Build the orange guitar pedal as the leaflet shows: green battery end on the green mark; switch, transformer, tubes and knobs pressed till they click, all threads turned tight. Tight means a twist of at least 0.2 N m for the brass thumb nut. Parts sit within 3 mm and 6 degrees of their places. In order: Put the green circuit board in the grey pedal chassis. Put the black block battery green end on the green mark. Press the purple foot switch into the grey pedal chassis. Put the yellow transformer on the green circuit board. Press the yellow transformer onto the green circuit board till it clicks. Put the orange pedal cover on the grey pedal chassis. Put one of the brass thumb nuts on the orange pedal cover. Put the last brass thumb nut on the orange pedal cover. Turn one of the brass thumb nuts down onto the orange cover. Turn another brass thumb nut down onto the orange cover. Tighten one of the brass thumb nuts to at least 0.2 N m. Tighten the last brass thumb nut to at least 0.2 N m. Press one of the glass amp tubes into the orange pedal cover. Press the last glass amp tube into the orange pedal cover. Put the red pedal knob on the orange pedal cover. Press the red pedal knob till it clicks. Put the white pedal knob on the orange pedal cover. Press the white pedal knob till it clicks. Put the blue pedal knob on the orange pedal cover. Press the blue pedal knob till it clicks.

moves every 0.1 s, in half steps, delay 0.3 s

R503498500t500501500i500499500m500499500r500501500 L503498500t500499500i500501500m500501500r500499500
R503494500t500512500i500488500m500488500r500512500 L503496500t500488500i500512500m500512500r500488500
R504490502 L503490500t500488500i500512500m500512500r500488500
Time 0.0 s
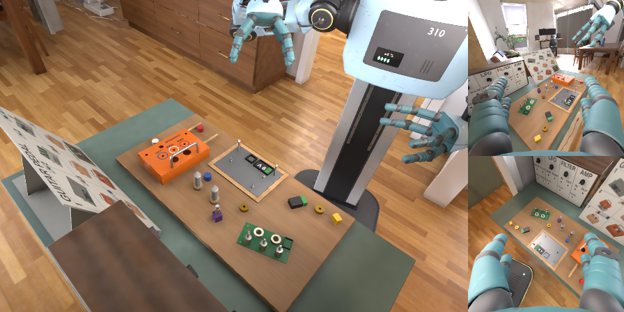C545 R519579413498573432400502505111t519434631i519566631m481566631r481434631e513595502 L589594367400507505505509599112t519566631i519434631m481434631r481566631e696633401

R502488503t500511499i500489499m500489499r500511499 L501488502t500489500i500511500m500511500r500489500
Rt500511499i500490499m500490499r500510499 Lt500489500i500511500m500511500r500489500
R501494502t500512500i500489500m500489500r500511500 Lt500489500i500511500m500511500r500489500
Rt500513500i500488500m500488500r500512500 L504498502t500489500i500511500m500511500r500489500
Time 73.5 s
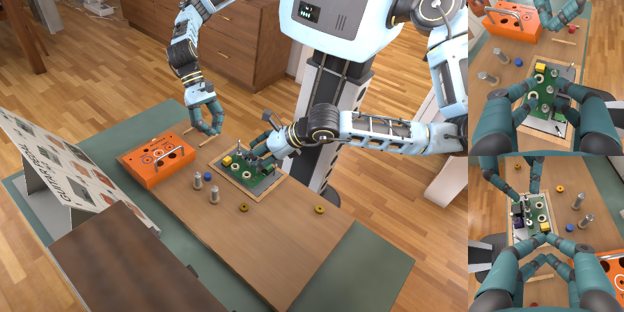C545 R493637410540577449420501439000t519494630i519507630m481506631r481493630e472592515 L521640393442574534551500586026t519521631i519479631m481479631r481521631e629595369

R523514477m500497498
R513508490498500501500
hold
hold
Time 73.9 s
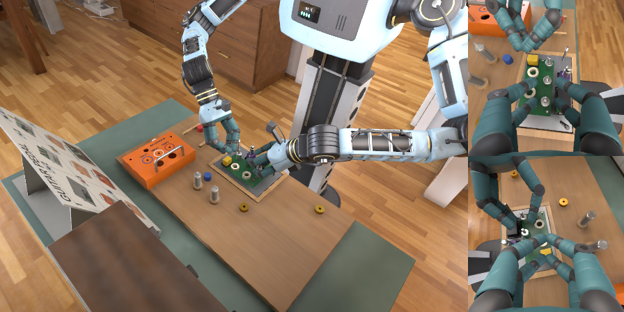C545 R502641398539577449420501440000t519494630i519507630m481506631r481493630e475598503 L523646392445572542561500579026t519521631i519479631m481479631r481521631e629595369

hold
hold
hold
R498498501 L500498503
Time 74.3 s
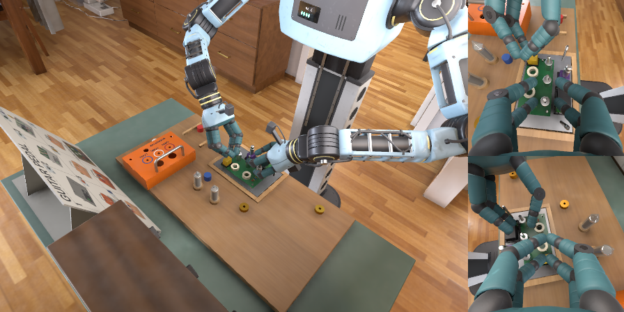C545 R504642397539577449420500440000t519494630i519507630m481506630r481493630e476599501 L523646392445572542561500579026t519521631i519479631m481479631r481521631e629595369

hold
hold
R500500503
R500500503
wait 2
L498500501t500494500i500505500m500505500r500494500
L498502501
Lt500494500i500505500m500505500r500494500
Lt500496498i500505498m500505498r500494498
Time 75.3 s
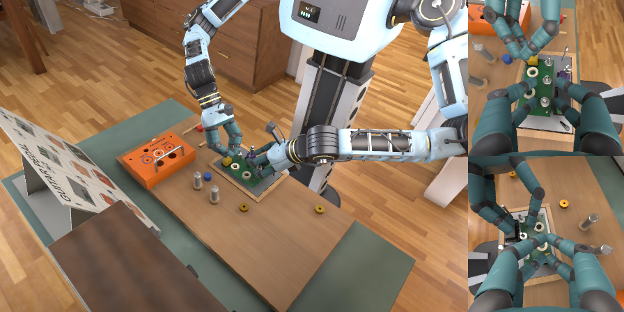C545 R503642397539577449420500439000t519494630i519507630m481506630r481493630e476599502 L523646393445572542561500579026t519521631i519479631m481479631r481521631e629595369

Lt500487494i500519491m500520491r500480491
R501500502 Lt500480489i500530483m500531483r500470482
R500508503i500497499 Lt500481490i500528483m500533481r500468480
R500516503 Lt500488494i500518490m500528484r500472484
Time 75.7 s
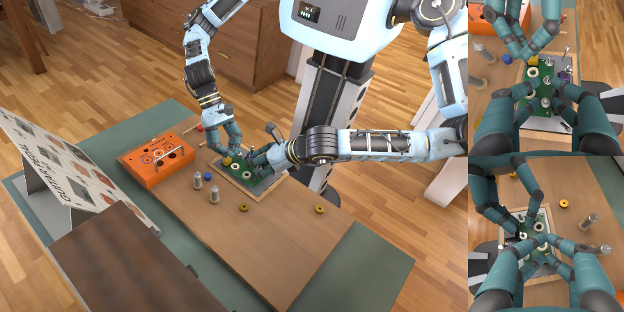C545 R503642397539577449420500440000t519494630i519507630m481506630r481493630e476599502 L522646393445572542561500579013t519514631i519485631m481484631r481515631e628595369

R500520503 L501500502500502500500t500495498i500508496m500520491r500480491
R501520502 L501502502t500502501i500499501m500510496r500490496
R501518502 Lt500507503i500492503m500503499r500497499
R501520502i500497498 L501504502i500492503
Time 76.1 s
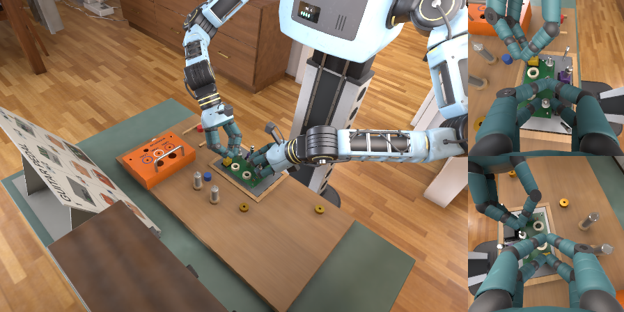C545 R503643397539577449420500439000t519494630i519507631m481506630r481493630e476599502 L522646393445572542561500579000t519506627i519496626m481487630r481512630e628595369

R501524502r500503499 Lt500501500i500498500m500508497r500493497
R501526502m500496499 L500504500t500491496i500511494m500519492r500483492
Lt500483492i500523487m500530485r500472485
Lt500481489i500527482m500537477r500466478
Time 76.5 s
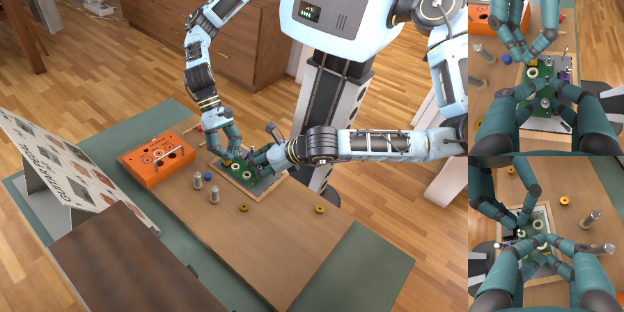C545 R503645397539576448420500440000t519494630i519507631m481507630r481494630e477600502 L523646393445572542561500579006t519512630i519490629m481485631r481513630e628595369

R501510504 Lt500487493i500519488m500534481r500471482
R501500504r500500501 Lt500494496i500510494m500526487r500479489
R500490503m500496499 Lt499500500i500501499m500517493r500488495
R500484503 Lt500507502i500492503m500506498r500497499
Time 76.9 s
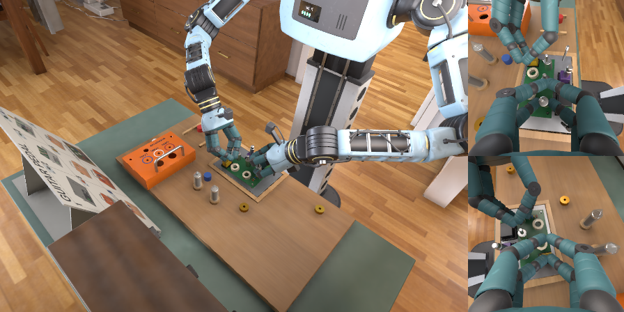C545 R503646397539576448420499440000t519494630i519507630m481508630r481496628e477600501 L522646392445572542561501579000t519506627i519496626m481485631r481510629e628595369

R501484502 Lt500507503i500490504m500505499r500498500
Li500492503r500497499
Lt500493497i500509495m500518492r500483492
Lt500481490i500526484m500532481r500469481
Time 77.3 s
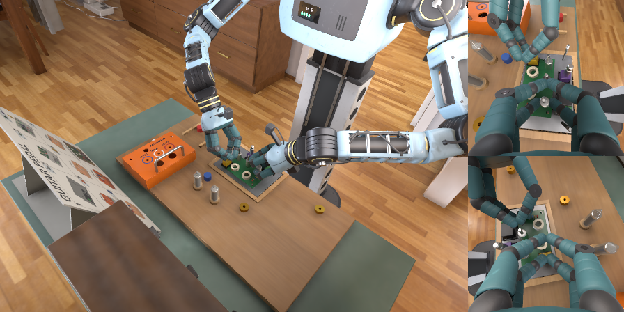C545 R503645397539577449420500440000t519494630i519507630m481508631r481494630e477600502 L522647392445572543562500579000t518509628i519494626m481485631r481512630e628595369

Ri500496499 Lt500476485i500533476m500540472r500461472
Lt500485491i500522485m500536476r500465476
R501498502i500497499 Lt500489494i500517489m500532481r500469481
R501488502t500497500i500502500m500502499r500497500 Lt500496498i500509495m500524488r500478488
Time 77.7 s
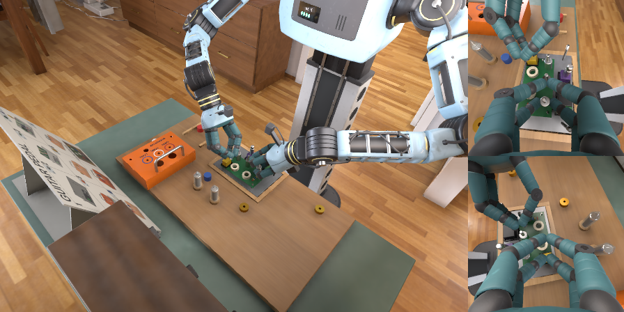C545 R503643397539577449420500439000t519494630i519507630m481507631r481494630e476600502 L522647392445572543562500579000t519509628i519493627m481486631r481512630e628595369

R501478502t500487501i500511501m500511500r500488501 Lt500509503i500492503m500506497r500495497
R500480503t500482501i500517501m500517501r500482501 Lt500518505i500479506m500494501r500508501
R500486503 Lt500517504i500479506m500492501r500510501
Lt500510502m500492501r500510501
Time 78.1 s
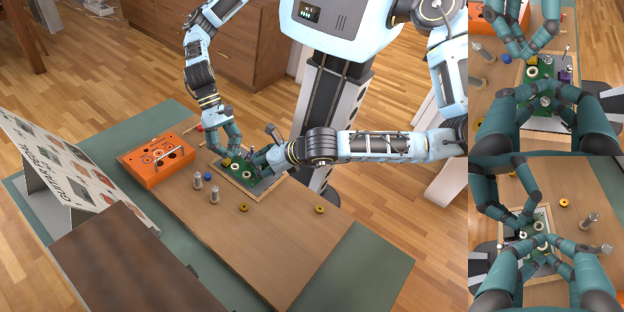C545 R503642397539577449420500440000t519492630i519508630m481508630r481492630e476599502 L522647392445572543562500579000t519507627i519496625m481486630r481512630e628595369

Rm500503500 Lt500503500i500494501m500495500r500505500
Ri500501500r500499500 Lt500499500i500499500m500498500r500501500
Rt500501500 Li500501500
R501496502i500499500 L503494500500498500500
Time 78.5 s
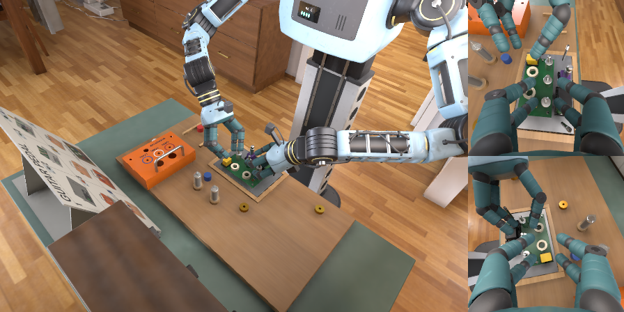C545 R503640397539577449420500440032t519476631i519524631m481524632r481476631e476599502 L522647392445572543562500579032t519524631i519476631m481479631r481522631e628595369

R500474503500498500500m500499500r500501500 L505476493499494498500t500499500
R493452501502492503500t500494500i500505500m500506500r500495500 L512454480498486497500i500501500
R467438503509470508500t500482500i500518500m500518500r500483500 L530448444493462491500t500499500
R441438506515446516500t500475500i500525500m500525500r500475500 L548452409490438485500
R419450507519428524500 L563464379491418479500t500499500i500501500
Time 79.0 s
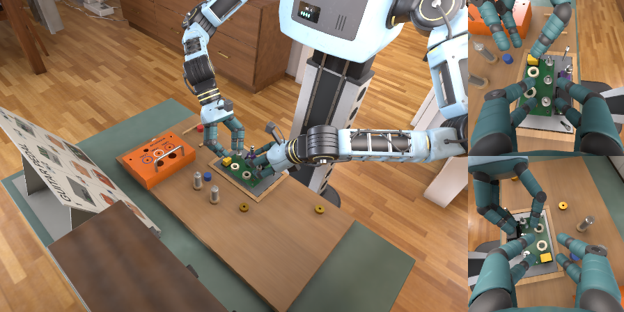C545 R503638397539577449421500439031t519476631i519524631m481524631r481476631e476599502 L523645392445572541560500580030t519523631i519477631m481478631r481522631e629595369

R411466509519416528500i500512499 L569476365491410476500
R408478509517412532500m500505499 L573482356495406474500
R407486512513410533500 L573486356496406472500
R407492512510410535500 L571488360500410474500
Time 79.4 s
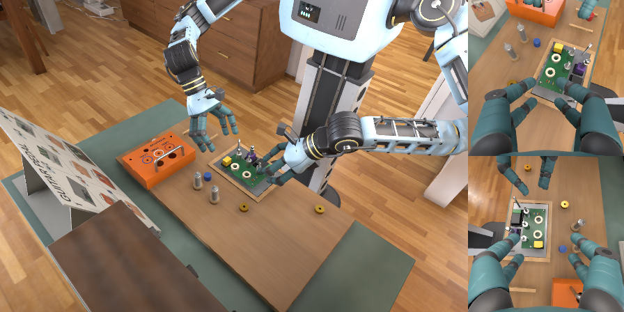C545 R494630398543584467441499419078t519452632i519547632m481547632r481453631e471593495 L530638377442579519531500595028t519522631i519478631m481478631r481522631e637588367

R406494513506410536500 L565488375501418476500
R406496516501410537500 L553490400502432480500
R406496516497410538500 L540492425502450486500
R407498517491410537500e487460490 L525496455501470492500
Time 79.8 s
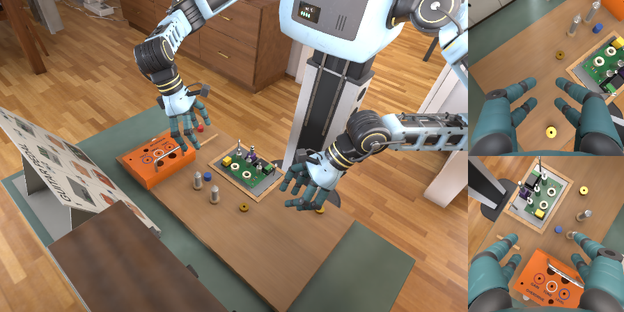C545 R480629400539592490480498402083t519450631i519550631m481550631r481451631e468584481 L540636356450586494487499599028t519522631i519478631m481478631r481522631e644580366

R408500519488410537500e484466505
R412508518485416532500e484476518 Le495496497
R422514518484426528500
R443526514488446520500
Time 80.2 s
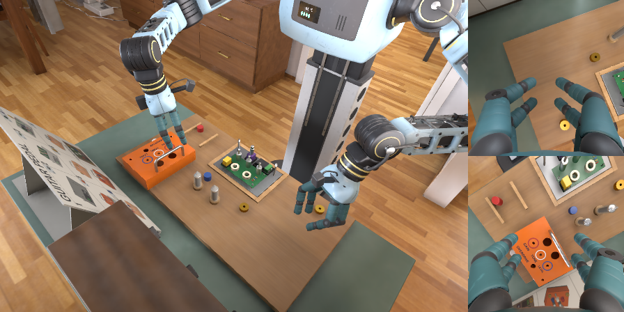C545 R463628402518598503536497407083t519450631i519550631m481550631r481451631e467577476 L548635341461590481456500590028t519522631i519478631m481478631r481522631e645579366

R465532510491466512500
R482528506495482507500
hold
hold
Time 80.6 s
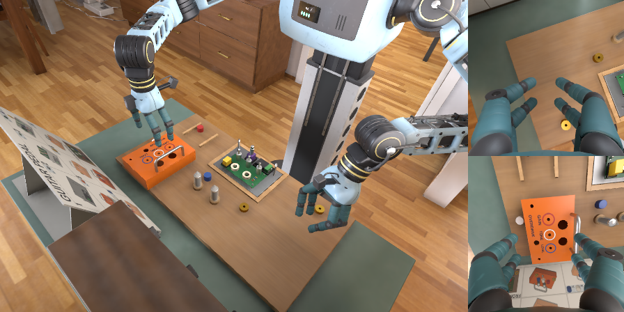C545 R452631404505600500567497426083t519450631i519550631m481550631r481451631e464574479 L549635341462591480455500589028t519522631i519478631m481478631r481522631e645578365

hold
hold
R501520502
R501540502
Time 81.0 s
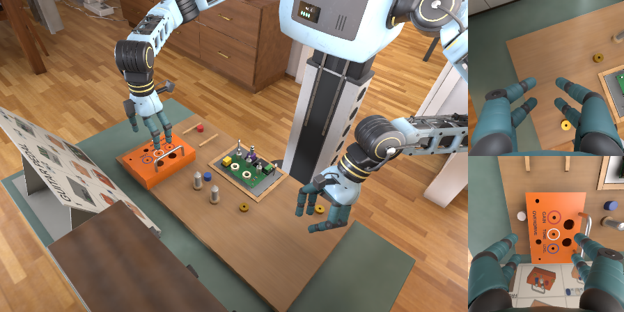C545 R450634404502600498573497431083t519450631i519550631m481550631r481451631e464575480 L549635341462591480455500589028t519522631i519478631m481478631r481522631e645578365

R501562502
R504572502
R502568503
R502554503
R502534503
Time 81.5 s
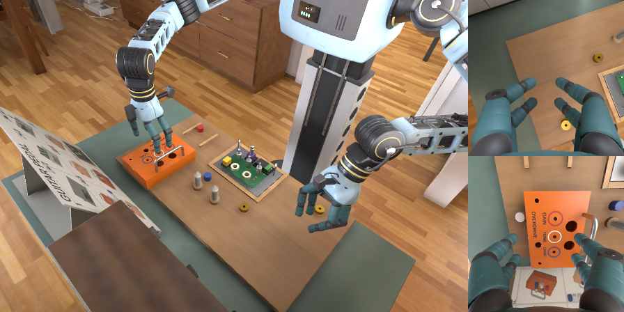C545 R449639404502600498572497431083t519450631i519550631m481550631r481451631e465577480 L549635341462591480455500589028t519522631i519478631m481478631r481522631e645578365

R501516502
hold
Rt500504500i500495500m500495500r500505500
hold
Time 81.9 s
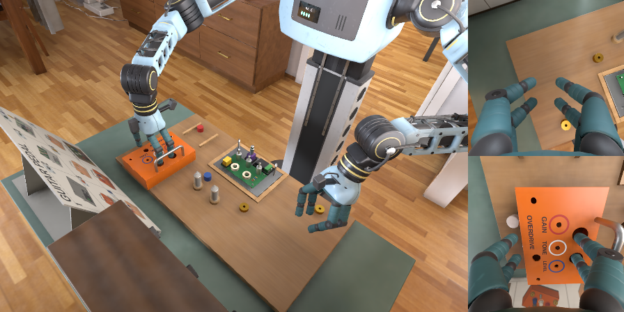C545 R450649404502600498572497431083t519450631i519550631m481550631r481451631e467581479 L549635341462591480455500589028t519522631i519478631m481478631r481522631e645578365

Rt500504500i500495500m500495500r500505500
Rt500504500i500495500m500495500r500504500
Rt500501500i500497500m500497500
Rt500504500i500491500m500491500r500509500
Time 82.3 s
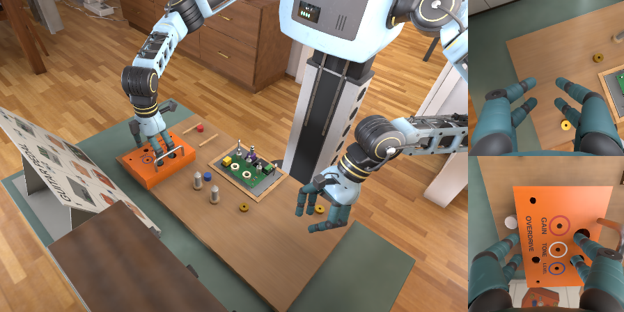C545 R450650404502600498572497431077t519453631i519547631m481547631r481454631e467581479 L549635341462591480455500589028t519522631i519478631m481478631r481522631e645578365

Rt500506500i500488500m500488500r500512500
hold
Rt500506500
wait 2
R501474502
R504448502500502500500
R518416501500512500500
R540396499500524500500
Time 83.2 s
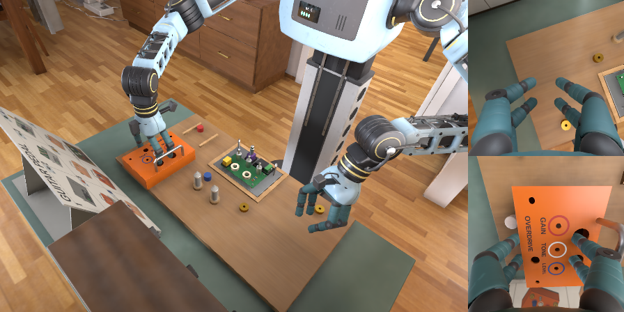C545 R450650404502600498572497431072t519456631i519544631m481544631r481456631e467581479 L549635341462591480455500589028t519522631i519478631m481478631r481522631e645578365

R566406499500542500500e486476511
R587432498500554500500
R599460496499562498500 L501498502
R606480496499566498500
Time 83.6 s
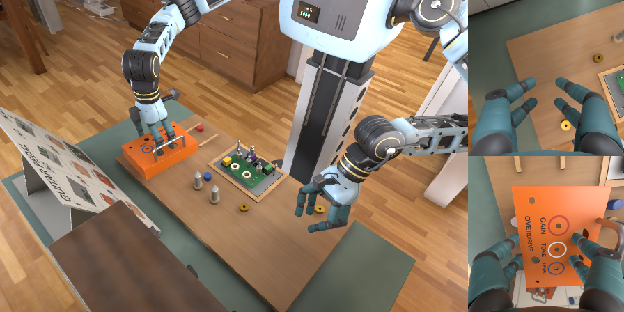C545 R453637404501600498567498426072t519456631i519544631m481544631r481456631e465578481 L549635341462591480455500589028t519522631i519478631m481478631r481522631e645578365

R609490493500568497500
R610496495500568497500
R610498495499568498500
R610498495499566498500
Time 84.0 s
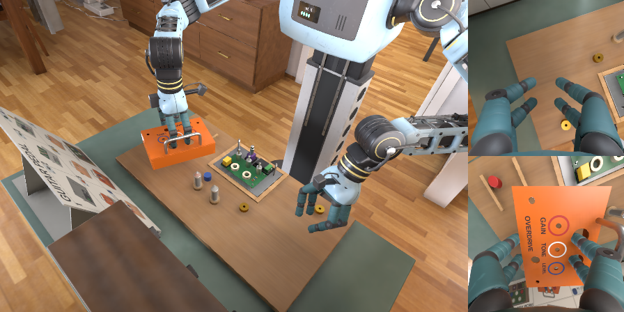C545 R468631403500600497538497408072t519456631i519544631m481544631r481456631e465578482 L549635341462591480455500589028t519522631i519478631m481478631r481522631e645578365

R608498495499566498500
R608498495499568498500
R608498495499568498500
R609498496500568500500
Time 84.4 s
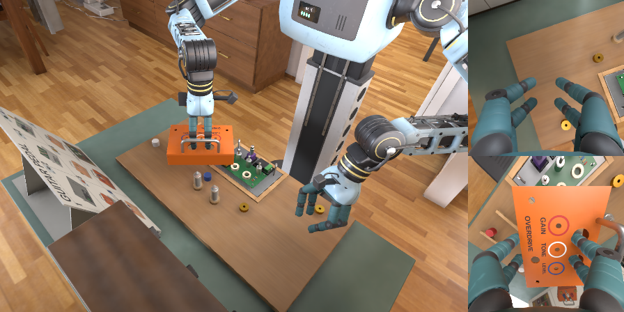C545 R486631402500600497502497400072t519456631i519544631m481544631r481456631e468582479 L549635341462591480455500589028t519522631i519478631m481478631r481522631e645578365

R609500496500568500500
R606508496499566498500
R596526496499560498500
R582546497499550498500
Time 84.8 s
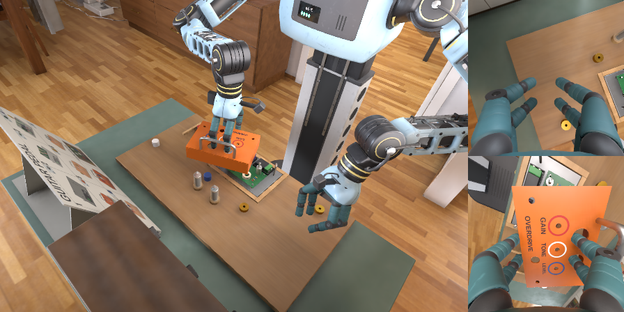C545 R501631401499600497469497405072t519456631i519544631m481544631r481456631e474588473 L549635341462591480455500589028t519522631i519478631m481478631r481522631e645578365

R556554500499534498500
R530552502
R511536504
R504520505498502501500
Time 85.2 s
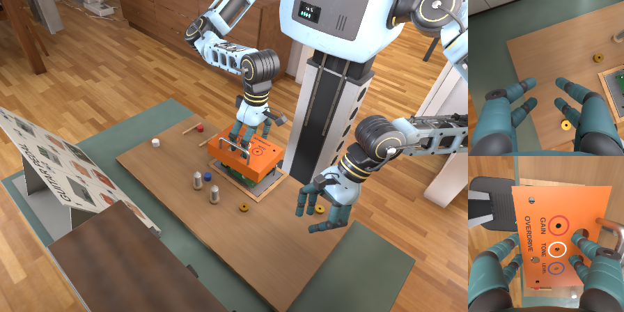C545 R518636400498600498437498423072t519456631i519544631m481544631r481456631e482594468 L549635341462591480455500589028t519522631i519478631m481478631r481522631e645578365

hold
hold
hold
hold
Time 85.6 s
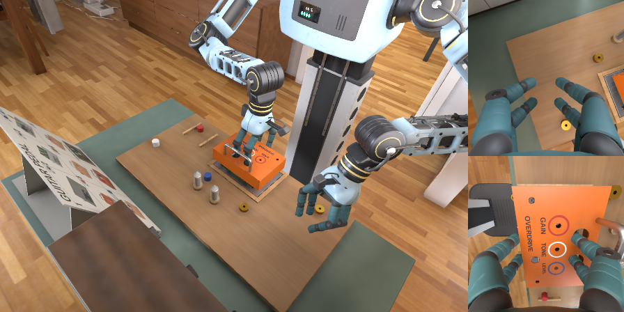C545 R520642401498600498433497426072t519456631i519544631m481544631r481456631e485597468 L549635341462591480455500589028t519522631i519478631m481478631r481522631e645578365

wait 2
R500500503
R500504503e496496498
R500508503
R500510503
R500510503
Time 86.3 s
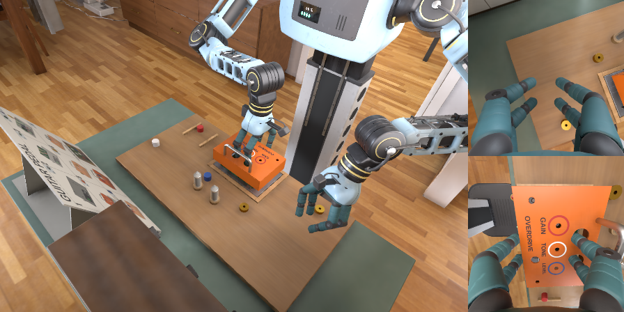C545 R520642401498600498433497426072t519456631i519544631m481544631r481456631e485597469 L549635341462591480455500589028t519522631i519478631m481478631r481522631e645578365

R501510502
R501510502
R501510502
R500510503
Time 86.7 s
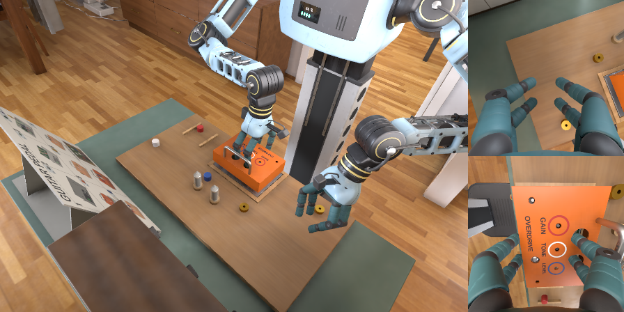C545 R520644401498600498433497426072t519456631i519544631m481544631r481456631e485597469 L549635341462591480455500589028t519522631i519478631m481478631r481522631e645578365

R500510503
R500512503
R500512503
R500508503
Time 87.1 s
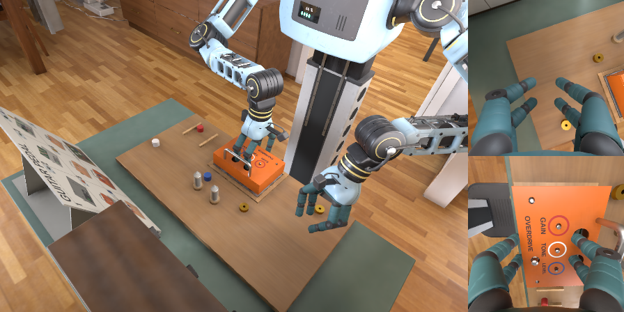C545 R520646401498600498433497426072t519456631i519544631m481544631r481456631e485597469 L549635341462591480455500589028t519522631i519478631m481478631r481522631e645578365

R500504503
hold
hold
R500502503t500503500i500495500m500495500r500506500
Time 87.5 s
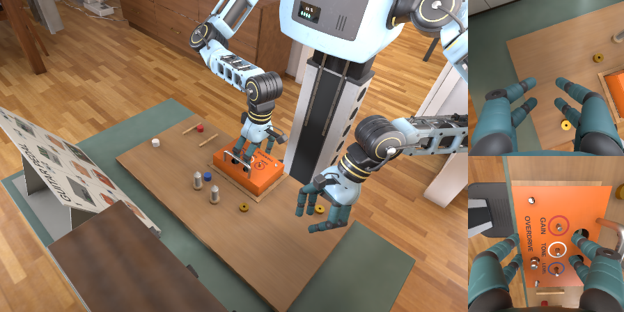C545 R520648401498600498433497426072t519456631i519544631m481544631r481456631e485598469 L549635341462591480455500589028t519522631i519478631m481478631r481522631e645578365

Rt500499500i500499500m500499500r500499500
Rt500498500i500502500m500502500r500498500
Rt500496500i500504500m500504500r500496500
Ri500504500m500504500
Rr500497500
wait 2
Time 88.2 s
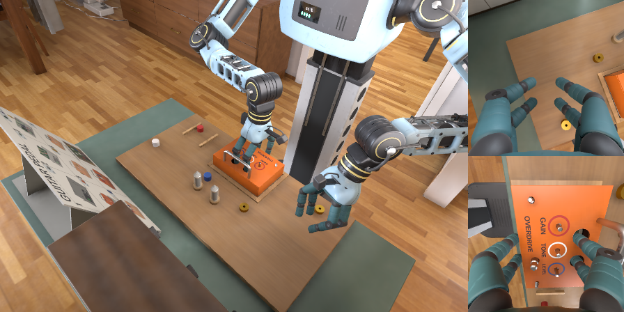C545 R520649401498600498433497426078t519453631i519547631m481547631r481453631e485598469 L549635341462591480455500589028t519522631i519478631m481478631r481522631e645578365

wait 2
R500478503 L480504513t500503500i500497500m500497500r500503500
R498454504 L457512526
R489424509500494500500 L422522543r500503500
R471406518500488500500t500506500i500494500m500494500r500506500 L396530559
R437412534500472500500t500512500i500487500m500487500r500512500 L376532569
